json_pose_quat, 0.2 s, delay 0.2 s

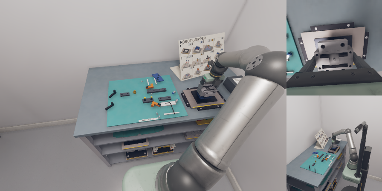R 499 -361 85, 1 0 -100, 0 -100 0, 100. Base. Head -9 49. Camera 10 138 660, 65 -10 -75, -15 -99 0
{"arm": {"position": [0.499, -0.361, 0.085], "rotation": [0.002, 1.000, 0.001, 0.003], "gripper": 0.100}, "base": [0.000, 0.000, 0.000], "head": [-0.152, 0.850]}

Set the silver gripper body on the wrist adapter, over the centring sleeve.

{"arm": {"position": [0.498, -0.361, 0.079], "gripper": 0.090}, "head": [-0.154, 0.849]}
